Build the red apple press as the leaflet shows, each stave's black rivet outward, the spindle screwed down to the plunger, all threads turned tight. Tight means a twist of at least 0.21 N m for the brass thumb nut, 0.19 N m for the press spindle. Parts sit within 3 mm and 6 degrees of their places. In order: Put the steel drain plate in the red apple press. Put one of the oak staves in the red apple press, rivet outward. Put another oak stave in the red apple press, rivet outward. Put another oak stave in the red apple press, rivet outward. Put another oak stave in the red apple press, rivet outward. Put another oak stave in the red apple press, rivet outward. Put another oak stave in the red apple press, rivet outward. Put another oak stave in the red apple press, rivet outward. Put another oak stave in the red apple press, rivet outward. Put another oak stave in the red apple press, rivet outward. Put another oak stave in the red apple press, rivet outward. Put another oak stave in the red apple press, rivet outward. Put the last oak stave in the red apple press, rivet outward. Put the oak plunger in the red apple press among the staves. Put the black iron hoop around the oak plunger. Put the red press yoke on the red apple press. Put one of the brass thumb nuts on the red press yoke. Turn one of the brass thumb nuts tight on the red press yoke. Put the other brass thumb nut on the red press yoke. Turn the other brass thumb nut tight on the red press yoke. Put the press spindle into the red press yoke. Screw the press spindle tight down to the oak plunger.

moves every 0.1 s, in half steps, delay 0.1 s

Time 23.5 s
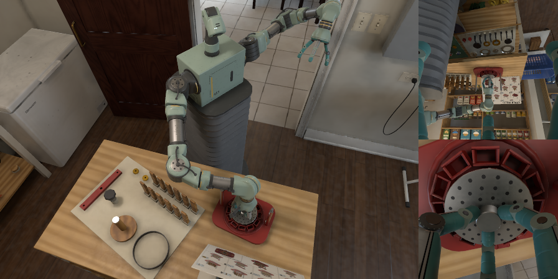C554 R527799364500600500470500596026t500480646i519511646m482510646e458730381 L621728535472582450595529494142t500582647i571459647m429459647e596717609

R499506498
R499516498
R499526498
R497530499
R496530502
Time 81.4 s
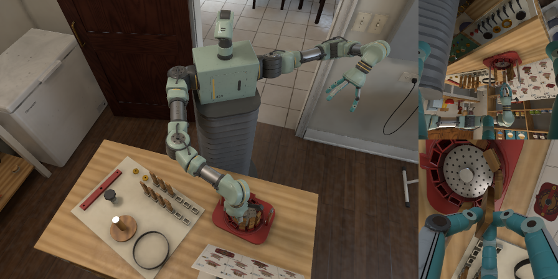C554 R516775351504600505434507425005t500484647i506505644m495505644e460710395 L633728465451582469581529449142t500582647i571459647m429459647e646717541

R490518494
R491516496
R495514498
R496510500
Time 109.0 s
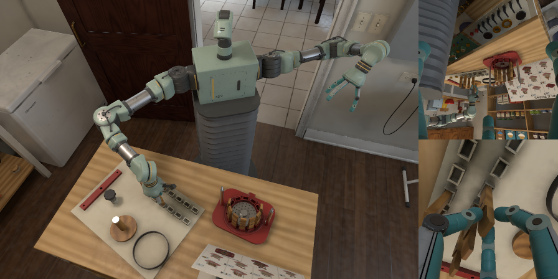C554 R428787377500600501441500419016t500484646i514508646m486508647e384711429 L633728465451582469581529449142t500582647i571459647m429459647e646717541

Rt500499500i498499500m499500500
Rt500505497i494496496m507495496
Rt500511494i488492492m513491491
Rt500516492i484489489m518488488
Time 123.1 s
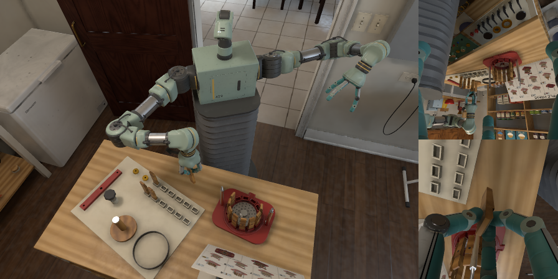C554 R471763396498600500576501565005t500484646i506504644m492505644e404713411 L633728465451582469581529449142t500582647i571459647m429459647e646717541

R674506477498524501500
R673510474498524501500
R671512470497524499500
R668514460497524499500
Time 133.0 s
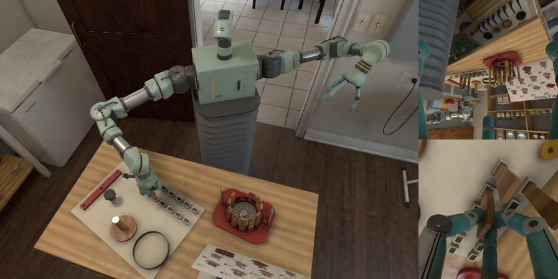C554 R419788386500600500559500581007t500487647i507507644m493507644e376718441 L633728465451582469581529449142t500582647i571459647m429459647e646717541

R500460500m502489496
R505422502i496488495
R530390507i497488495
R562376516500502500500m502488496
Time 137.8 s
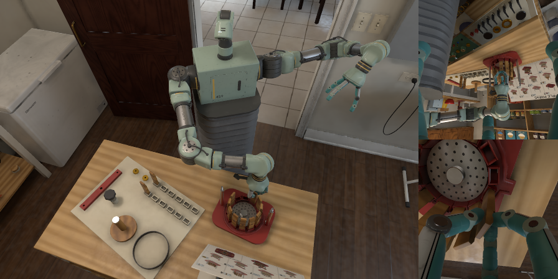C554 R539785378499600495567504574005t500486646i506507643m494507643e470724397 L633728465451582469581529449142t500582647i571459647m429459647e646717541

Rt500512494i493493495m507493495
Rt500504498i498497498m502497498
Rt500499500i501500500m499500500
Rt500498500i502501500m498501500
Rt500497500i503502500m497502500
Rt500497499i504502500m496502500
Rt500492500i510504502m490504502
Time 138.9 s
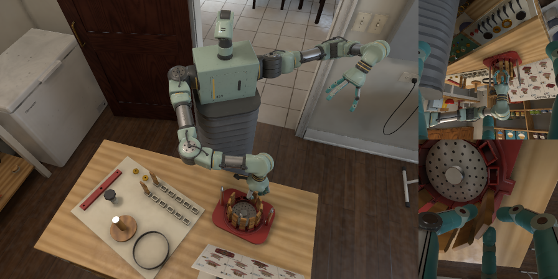C554 R539785378499600496567504574027t500476647i517511646m483511646e470725397 L633728465451582469581529449142t500582647i571459647m429459647e646717541

R498458501t500505498i496497498m504497498
R495418503t500501500i500499500m500499500
R480378505500498500500t500501500m499500500
R459356512i502501501
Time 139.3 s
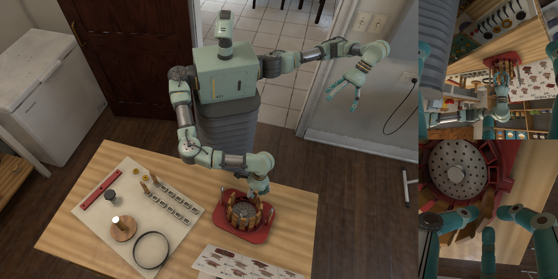C554 R539781378499600496567504574024t500479646i517510645m483510645e470722397 L633728465451582469581529449142t500582647i571459647m429459647e646717541

R422362523500496500500
R386384535502496499500
R354424544e365462499
R336458551503496501500e347488508
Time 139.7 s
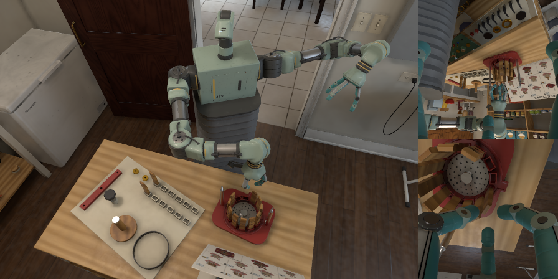C554 R530760381500600495566504575027t500478646i519510646m481511646e460708395 L633728465451582469581529449142t500582647i571459647m429459647e646717541

R328486553503496501500
R323502553503496501500
R322512552504496500500
R323518549
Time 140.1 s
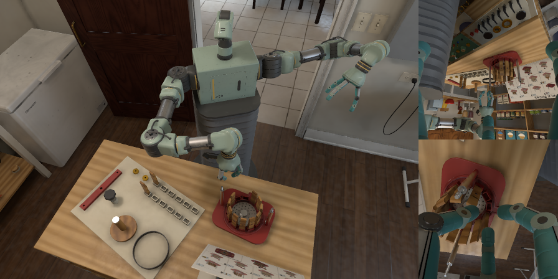C554 R505756388500600496564503577028t500478646i519511646m481511646e435707397 L633728465451582469581529449142t500582647i571459647m429459647e646717541

R321524545503496501500
R322528543503496501500
R324534542503496501500
R325538539503496501500
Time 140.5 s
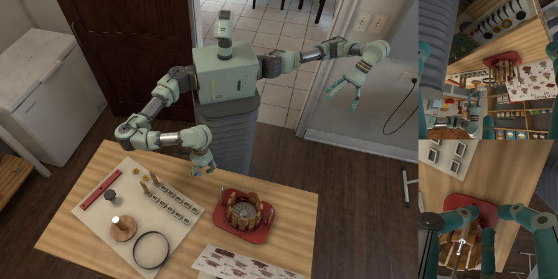C554 R478759394500600497563502578028t500478646i519511646m481511646e408710408 L633728465451582469581529449142t500582647i571459647m429459647e646717541

R327546538503496501500
R327550538503496501500
R328554537503496501500
R332558535503496501500
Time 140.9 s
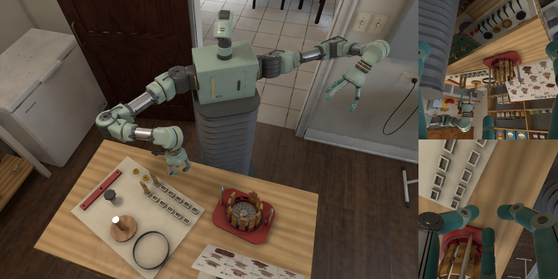C554 R451766400500600498561501579028t500478646i519511646m481511646e385713427 L633728465451582469581529449142t500582647i571459647m429459647e646717541

R340562534
R356562530501496502500
R397546523
R440526514
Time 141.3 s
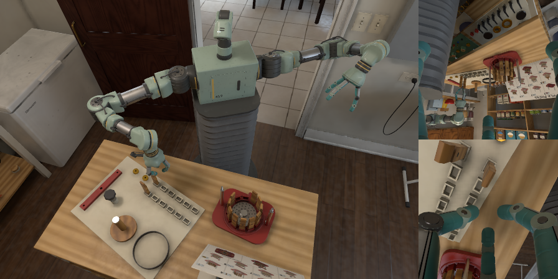C554 R426775405501600500559500580028t500478646i519511646m481511646e371714450 L633728465451582469581529449142t500582647i571459647m429459647e646717541

R477510507
hold
hold
hold
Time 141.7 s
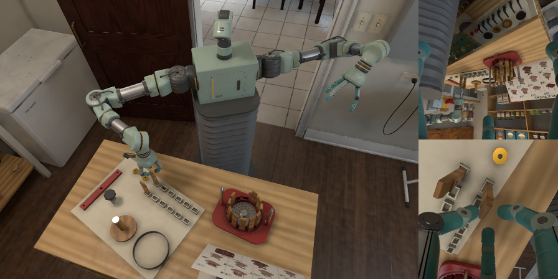C554 R419779406500600500558500581028t500478646i519511646m481511646e369714456 L633728465451582469581529449142t500582647i571459647m429459647e646717541

hold
hold
R498514501
R498532501
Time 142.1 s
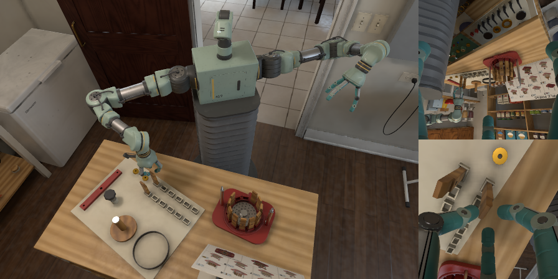C554 R419779407500600500559500581028t500478646i519511646m481511646e369714456 L633728465451582469581529449142t500582647i571459647m429459647e646717541

R498548501
R501550502
R500538504
hold
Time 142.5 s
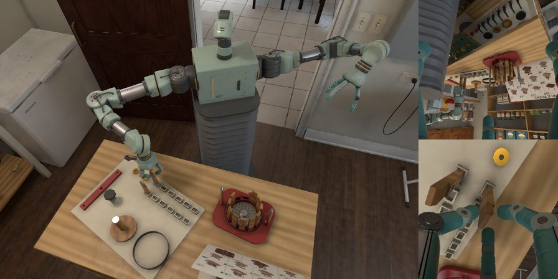C554 R419785406500600500559500581028t500478646i519511646m481511646e369715455 L633728465451582469581529449142t500582647i571459647m429459647e646717541

R499508503
Rt500504500i497499500m503499500
Ri496498500m504498500
Rt500505500
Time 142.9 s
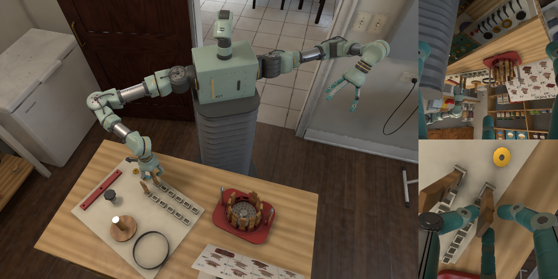C554 R419788407500600500559500581027t500479646i519511646m481511646e369716455 L633728465451582469581529449142t500582647i571459647m429459647e646717541

Rt500505500i496498500m504498500
Rt500505500i496498500m504498500
Rt500505500i496498500m504498500
Rt500501500i500499500m500499500
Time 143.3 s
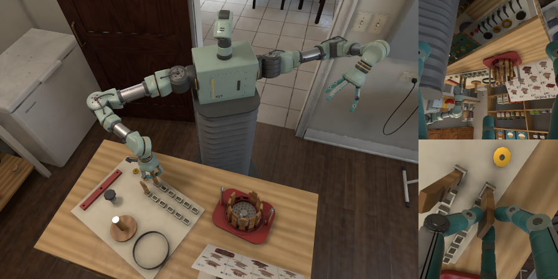C554 R419788406500600500559500581017t500485647i514509647m486509646e369716455 L633728465451582469581529449142t500582647i571459647m429459647e646717541

Rt500505497i493495496m506495496
Rt500511494i487491492m513491492
Rt500515491i482489488m518489488
Rt500515492i484490490m516490490
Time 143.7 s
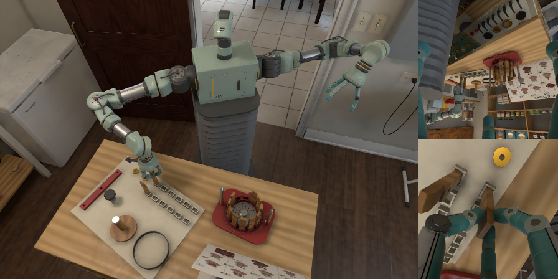C554 R419788407500600500559500581012t500486646i512508646m488508646e369716455 L633728465451582469581529449142t500582647i571459647m429459647e646717541

hold
Rt500514493i483490489
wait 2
R498458501500498500500
R506418499
R539386498502494499500
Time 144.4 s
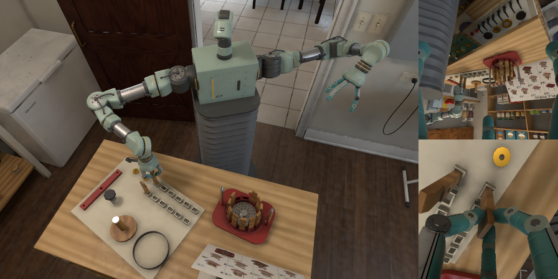C554 R419787407500600500558500581012t500486646i512508646m488508646e369716455 L633728465451582469581529449142t500582647i571459647m429459647e646717541

R580380498502488499500
R623400496504484498500t500515492i493490494m508490494e550484390
R653424492504482500500
R671448488504482500500
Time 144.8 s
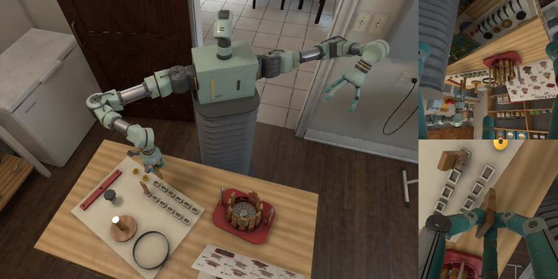C554 R428770406501600500554499584006t500487646i506507643m494507643e372713448 L632728465451582469581529449142t500582647i571459647m429459647e646717541

R678464484504482500500i494489494m507489494
R681472481504482498500
R682478478504482498500
R681482474503482496500i495488495m506488494
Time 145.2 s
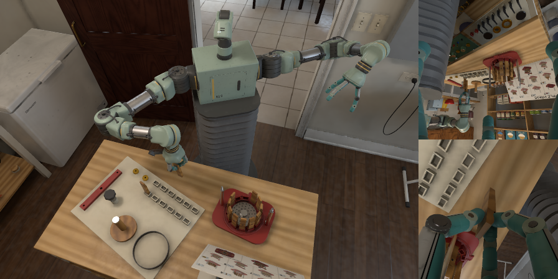C554 R455764403500600503546497589005t500486646i506507643m494507643e389712424 L633728464451582469581529449142t500582647i571459647m429459647e646717541

R682488471503482496500
R680492465503482496500
R680496461501482497500
R677504456501482497500i496488495m505488495
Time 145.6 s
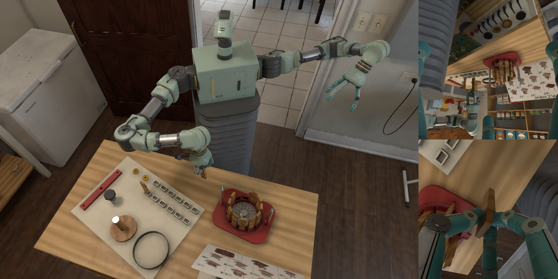C554 R483762398501600505537495593005t500486646i506507643m493506643e414712405 L633728465451582469581529449142t500582647i571459647m429459647e646717541

R673512449501482497500
R664530440503484496500
R651546431503484496500t500516491i497488495m504488495
R625566433501484497500
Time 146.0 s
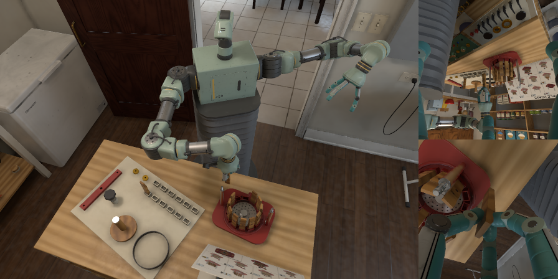C554 R511763390501600507528493596005t500486646i506506643m493506644e441712396 L633728465451582469581529449142t500582647i571459647m429459647e646717541

R594574442501486497500
R555560463i498488495m503488495
R526536480
Rt500517490i499488496m502488495
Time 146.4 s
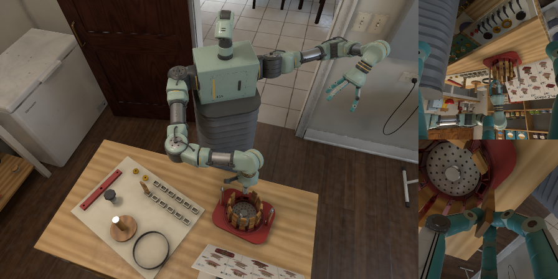C554 R529774381501600509521491597005t500485646i506506643m493506644e460716395 L633728465451582469581529449142t500582647i571459647m429459647e646717541

hold
R496498502497500499500
Rm501488496
hold
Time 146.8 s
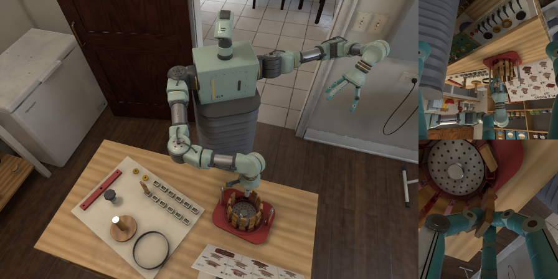C554 R530776380501600508520492598005t500485646i506506643m493506643e461717396 L633728465451582469581529449142t500582647i571459647m429459647e646717541

hold
R498500505492500502500
R499504512487500505500
R499508516481498507500
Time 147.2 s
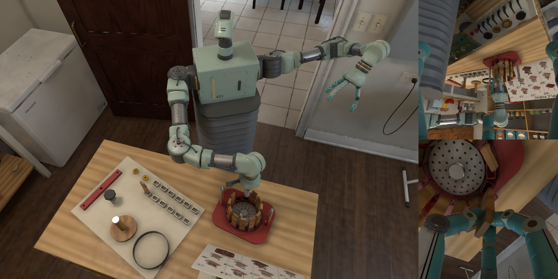C554 R530776380501600507520493598005t500485646i506506643m493505643e461717396 L633728465451582469581529449142t500582647i571459647m429459647e646717541

R500508518479498508500
R500508513483498506500
R500508509
R498508505t500518490i500488497
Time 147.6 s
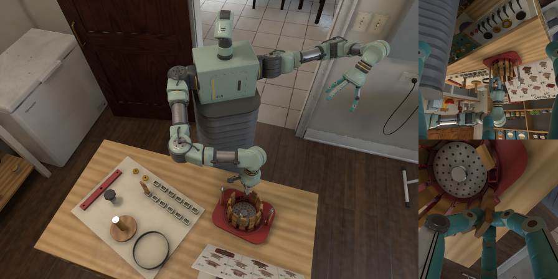C554 R530777382497600497519504598005t500485646i506506643m493506643e462717396 L633728465451582469581529449142t500582647i571459647m429459647e646717541

R497508504
R496506502
R496504502
R496504502
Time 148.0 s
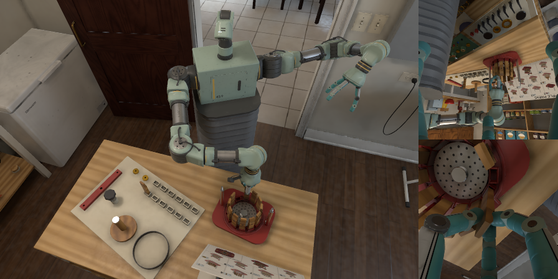C554 R530779382497600495519506598006t500485646i507506644m493506643e462718396 L633728465451582469581529449142t500582647i571459647m429459647e646717541

R497506504
R499512503
R499520503
R498526501
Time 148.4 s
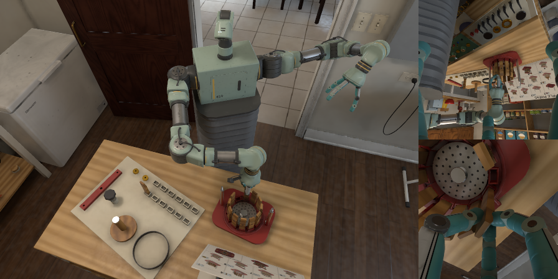C554 R530780382497600495519506598006t500485646i507506644m493506643e462718396 L633728465451582469581529449142t500582647i571459647m429459647e646717541

R496530502
R496522502
hold
hold
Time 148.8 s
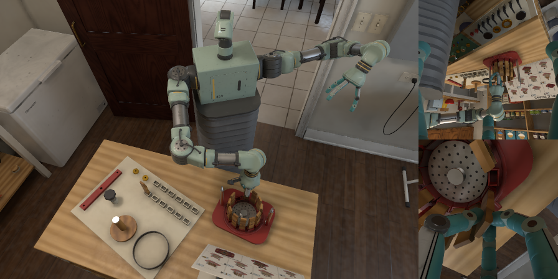C554 R530785382497600495519506598006t500485646i507506644m493506643e463721396 L633728465451582469581529449142t500582647i571459647m429459647e646717541

R496500502
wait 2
Rt500510495i499496498m501496498
Rt500501500i499500500m501500500
Rt500498500i501501500m499501500
Rt500497500i503501500m497501500
Rt500496499i504501500m496501500
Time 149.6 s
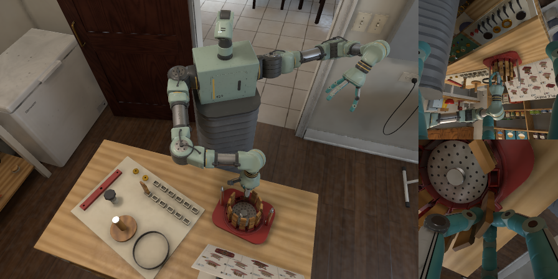C554 R530785382497600495519506598008t500484647i507507644m493507644e462722396 L633728465451582469581529449142t500582647i571459647m429459647e646717541

Rt500493499i509504501m491504501
Rt500493500i513505503m487505503
Rt500496501i514506504m485506504
Ri510504503m486506504
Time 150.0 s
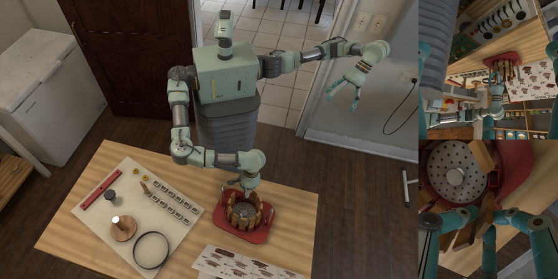C554 R530785382497600495519506598020t500477646i513509644m487509643e462722396 L633728465451582469581529449142t500582647i571459647m429459647e646717541

Ri503501501m487506504
R499478503t500501499i498498499m499500500
R499440503t500506498i491494497m511494497
R491396504502504499500t500502500i497498500m505498500
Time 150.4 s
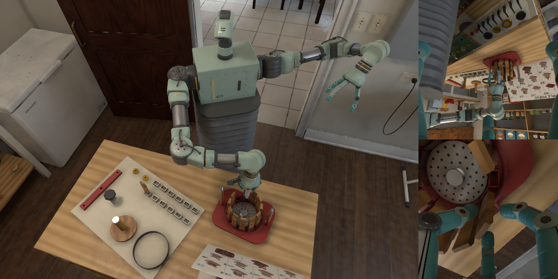C554 R530785382497600495519506598036t500476647i522513647m474514647e462722396 L633728465451582469581529449142t500582647i571459647m429459647e646717541

R475362508501508497500m503499501
R443356515501512497500t500503499i496498498m504498498
R405372525501516497500t500499500i502501500m500500501
R370408534502516499500
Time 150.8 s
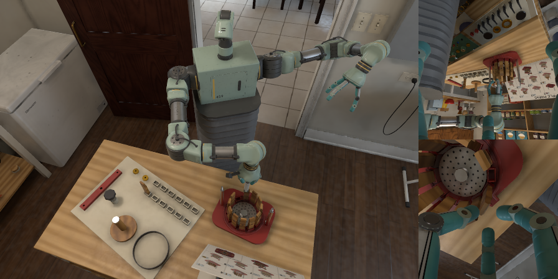C554 R528768383497600495522505597026t500479646i517510646m481511646e459710395 L633728465451582469581529449142t500582647i571459647m429459647e646717541

R344448542502516499500i503502502m498501501
R329482543502516499500t500499501e341506526
R323502540504516498500
R322512534504516498500
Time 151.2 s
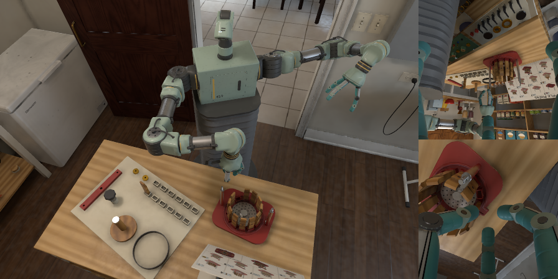C554 R507757388498600496531505595028t500478646i519511646m481511647e437704397 L633728465451582469581529449142t500582647i571459647m429459647e646717541

R321516527504516500500
R320518521503516501500
R319520515503516501500
R318524509502516499500
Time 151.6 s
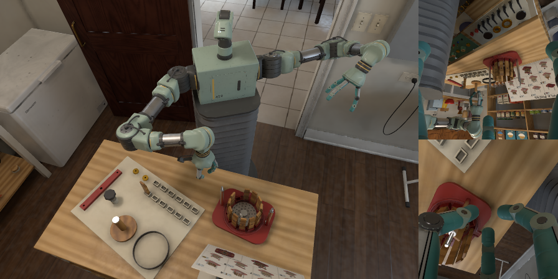C554 R479759392499600497539503592028t500478647i519511647m481511646e411708406 L633728465451582469581529449142t500582647i571459647m429459647e646717541

R319528506502516499500
R320532503502516499500
R322538502502516499500
R325546503502516499500
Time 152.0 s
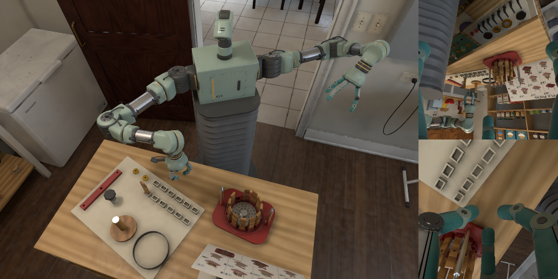C554 R452763393500600498547502588028t500478647i519511647m481511646e388710424 L633728465451582469581529449142t500582647i571459647m429459647e646717541

R327554504502516499500
R335562505500516500500
R343568505501516502500
R375558505501514502500
